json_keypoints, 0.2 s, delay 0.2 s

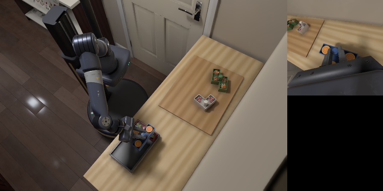R 495 -388 153, 71 23 -67, 31 -95 1, 21. Base. Camera 713 -660 1175, -26 41 -88, 92 38 -9
{"arm": {"points": [410.0, -414.7, 233.3, 488.3, -368.3, 152.5, 501.0, -407.1, 152.8]}, "base": [0.0, 0.0, 0.000]}

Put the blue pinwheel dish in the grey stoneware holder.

{"arm": {"points": [384.4, -482.7, 209.4, 466.2, -446.8, 128.6, 472.2, -465.9, 128.8]}, "base": [0.2, 0.2, 0.000]}
